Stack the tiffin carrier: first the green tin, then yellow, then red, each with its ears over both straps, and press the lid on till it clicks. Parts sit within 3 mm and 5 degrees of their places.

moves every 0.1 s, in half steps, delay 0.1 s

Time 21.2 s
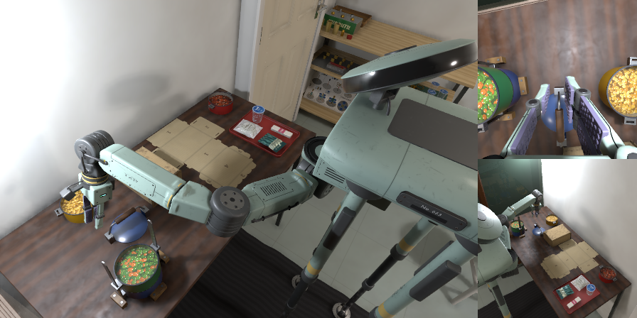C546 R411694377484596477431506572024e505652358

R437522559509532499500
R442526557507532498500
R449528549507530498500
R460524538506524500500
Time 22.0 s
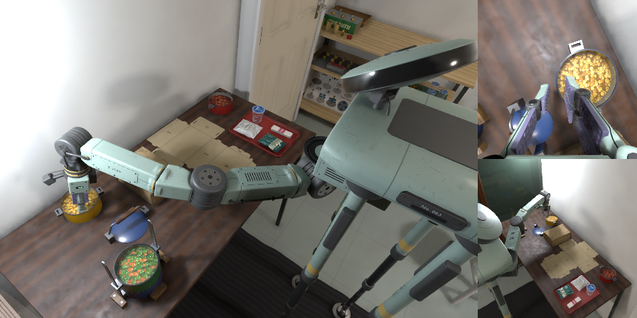C546 R393702394481598491459500591024e492659381

hold
R498500499
hold
R498506499
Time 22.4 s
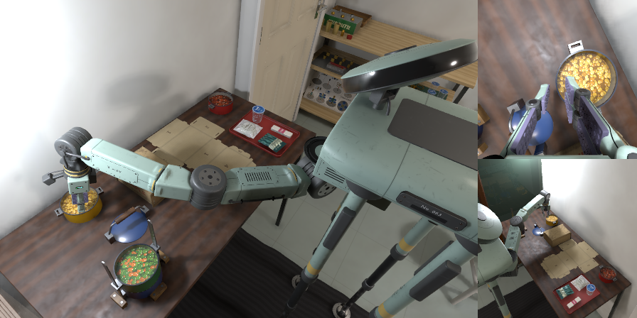C546 R393702394481598491459500591024e492659381

R496514499
R493526497
R491534496
R493538495
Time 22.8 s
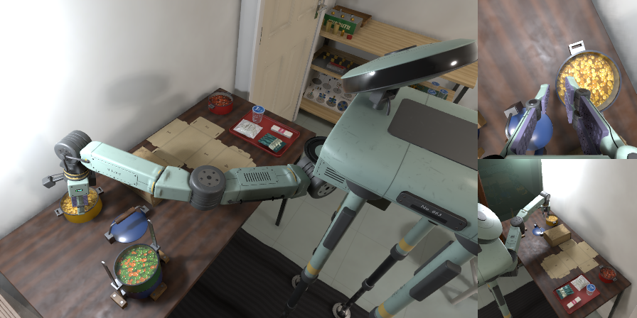C546 R392706394481598491459500591024e491660382

R495534496
R494524498
R496514499
R498506499
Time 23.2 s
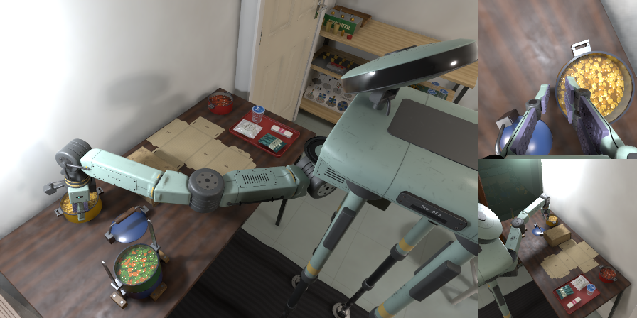C546 R391712393481598491459500591024e491664382

hold
R500500500
R500500500500500500476
R500500500
hold
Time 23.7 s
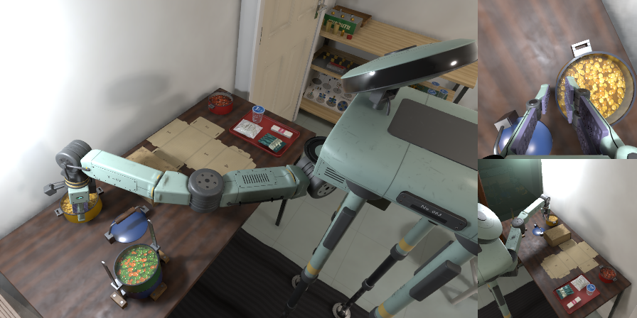C546 R391713393481598491459500591021e491664382

hold
hold
hold
hold
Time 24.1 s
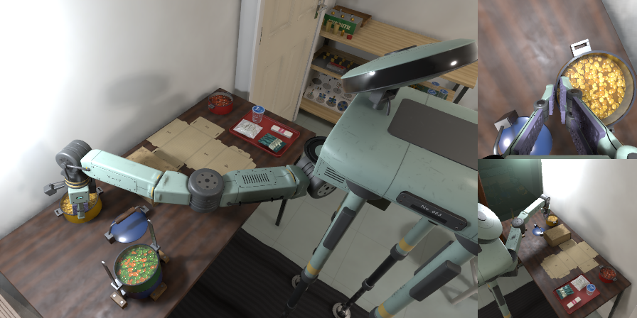C546 R391713393481598491459500591007e491664382

hold
R500498500
R500492500
R500482500
R500466500
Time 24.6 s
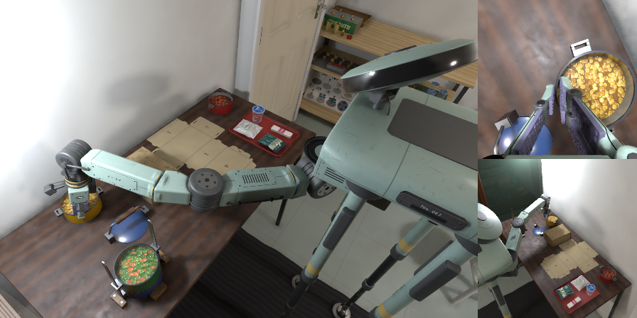C546 R391713393482598491459501591007e490664383

R500452500
R499442502
R501444503
R502458501
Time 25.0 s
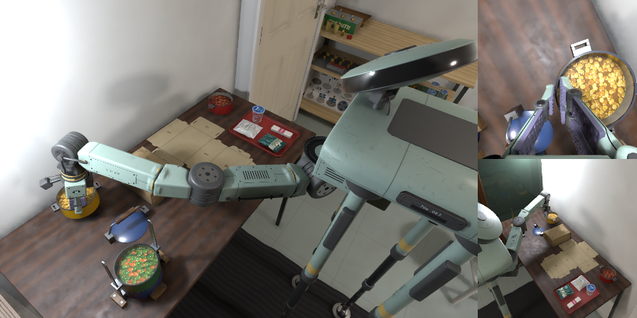C546 R391704393482598491459501591007e490660386

R500474500
R498488499
R499494502
hold
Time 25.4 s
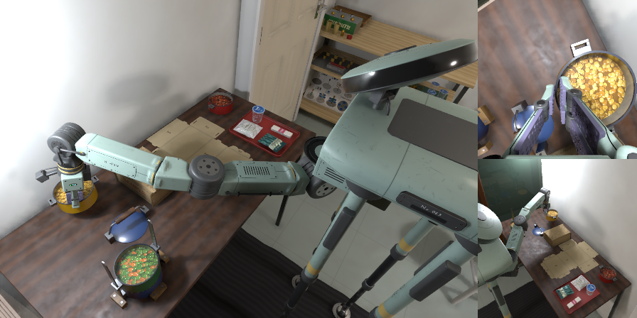C546 R391698393481598491459501591007e490657388

hold
hold
hold
R504490495
R511478487502498501500
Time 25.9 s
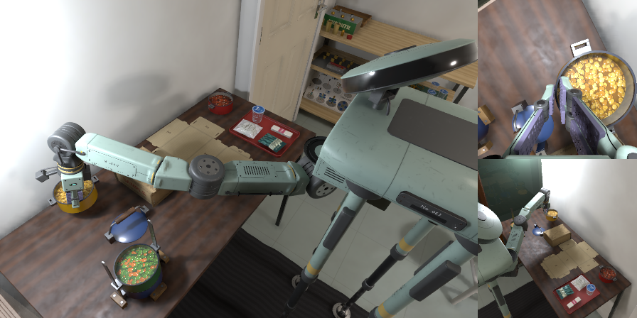C546 R391698393481598491459501591007e490656388

R522462476
R531450469502496501500
R542438458502494501500
R551428451502494501500
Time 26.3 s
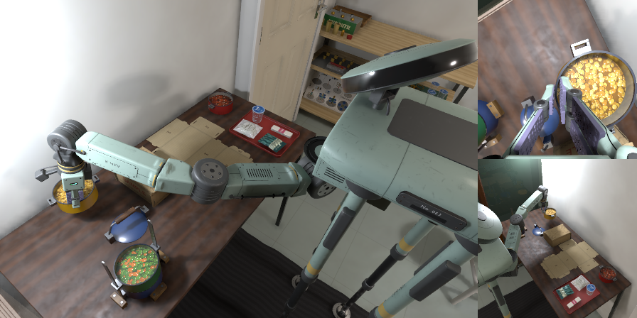C546 R395691389481598491457500590007e493653381

R557428447502494501500
R557430445500494500500
R559436446501494498500
R561438446501494498500
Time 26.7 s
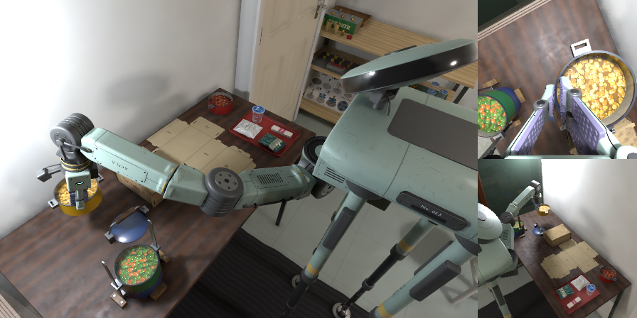C546 R406677378481598490453500589007e502646367

R563442447502494501500
R566444444502494501500e550482448
R569448443501494498500
R568454445501494498500
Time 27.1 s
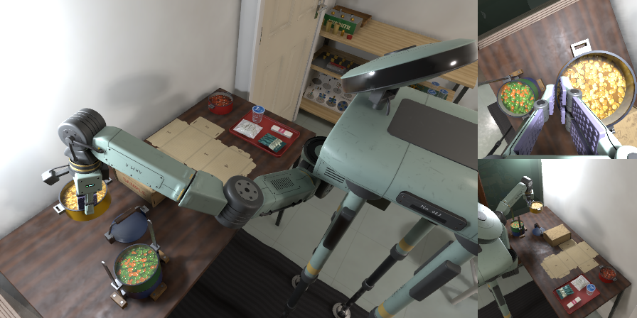C546 R420665366482598489450500586007e512640356

R572456446500494500500e556488453
R577458444502494501500e559494452
R582464443502494501500e559498452
R581470445501494498500e563496458
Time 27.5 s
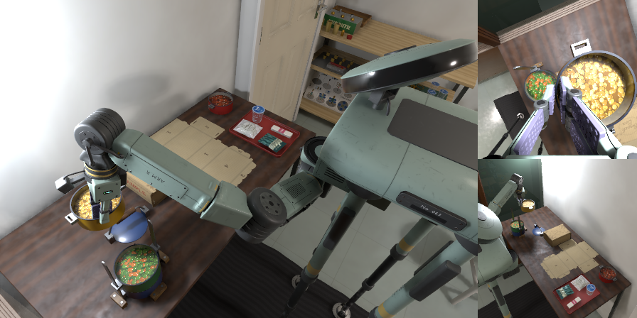C546 R435656354482598488446500584007e524638346

R572480452501494498500e563496464
R560488461502494501500
R543494471
R525496484
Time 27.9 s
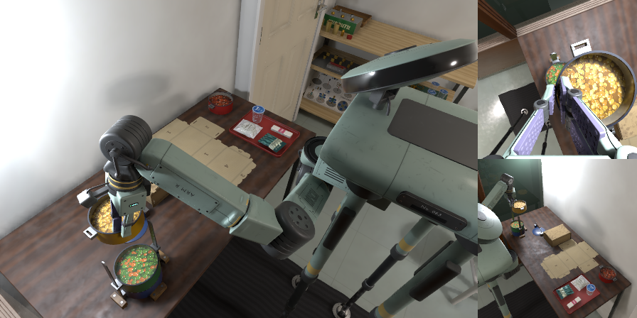C546 R450651344483598487443501582007e537637338

R512500492
hold
hold
hold
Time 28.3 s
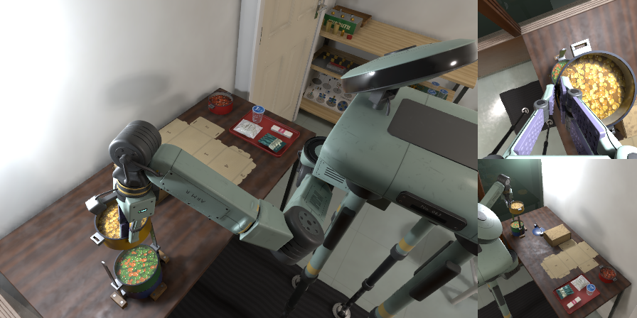C546 R454651341483598487442501582007e541638336

R503500493
R504504484
R505516476
R506528474
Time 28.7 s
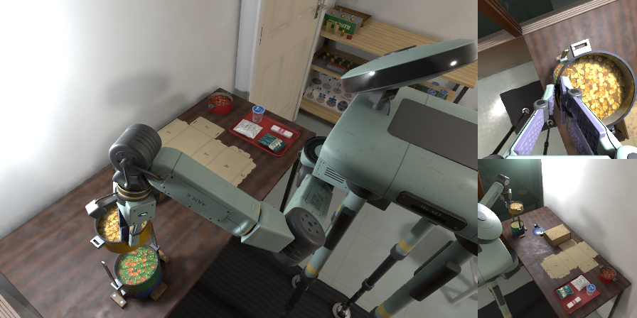C546 R454652340483598487442501582007e541638335

R505540482e518512486
R501546492e521502489
R501542498
R500532500
